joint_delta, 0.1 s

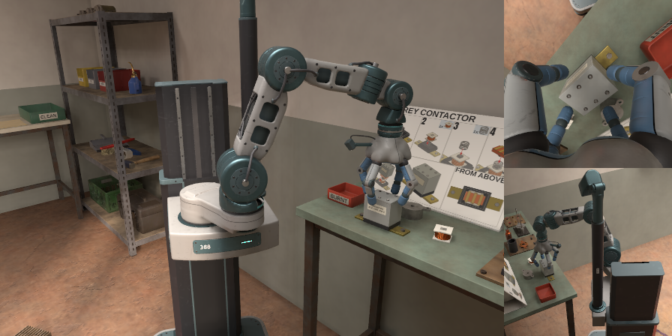R joints -29 -59 14 97 0 69 -30, 222 459 91, 0 0 -100, -45 89 0, 84, tips 0 -52 157, 51 0 157, 0 51 157, -51 0 157. Torso joints 528. Base. Camera 1093 -85 496, -93 20 -32, 22 98 -2

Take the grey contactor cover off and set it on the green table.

R507492514526499458503505t500498501i503500500m500503500r497500500 B500500500
